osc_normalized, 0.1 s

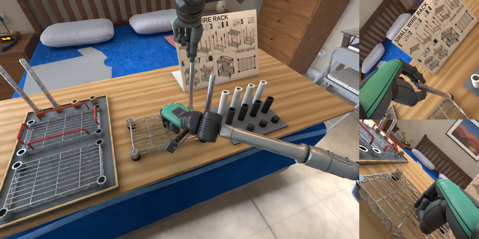R 524 99 233, 28 28 -92, 64 66 40, 0, tips 21 44 80, 17 51 125, 6 44 74, -10 40 66, -22 38 60. L 636 22 442, 0 1 -100, -99 -11 0, 12, tips 15 -33 125, 24 -60 126, 6 -60 125, -10 -40 66, -22 -39 59. Base. Head 6 39. Camera 142 8 682, 68 8 -73, 10 -100 -1

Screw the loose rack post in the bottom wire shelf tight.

[0.000, 0.000, 0.000, 0.000, 0.000, 0.000, 1.00, 0.000, 0.000, 0.000, 0.000, 0.000, 0.000, 0.000, 0.000, 0.000, 0.000, 0.000, 0.000, 0.000, 0.000, 0.000, 0.004, 0.003, 0.005, 0.009, -0.009, -0.020, 0.83, -0.001, 0.031, 0.001, 0.001, -0.023, 0.001, 0.000, 0.011, 0.000, 0.000, 0.000, 0.000, 0.000, 0.000, 0.000, 0.000, 0.000, 0.000, 0.000, 0.000]
